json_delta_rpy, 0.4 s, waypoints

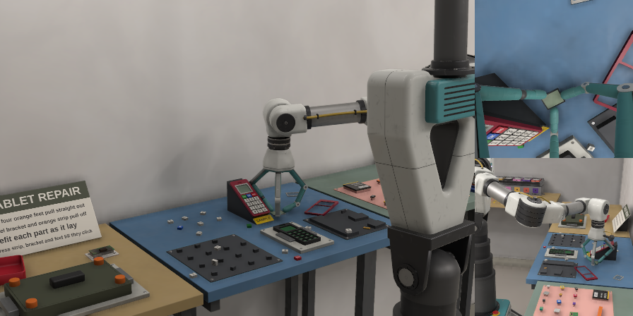R 613 -181 -23, 0 0 -100, -96 -29 0, 29, tips 0 -21 167, 18 10 167, -18 11 168. Base. Camera -651 942 608, 76 -59 -26, -62 -79 -1

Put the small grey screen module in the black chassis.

{"arm": {"position": {"x": -0.3, "y": 0.9, "z": 12.7}, "grip": 0.09, "thumb": {"thumb_x": 0.0, "thumb_y": 2.1, "thumb_z": -1.4}, "index": {"index_x": -2.1, "index_y": -1.4, "index_z": -1.2}, "middle": {"middle_x": 3.6, "middle_y": -3.2, "middle_z": -1.1}}, "base": {"forward": 0.0, "left": 0.7, "turn_left": 0.0}}
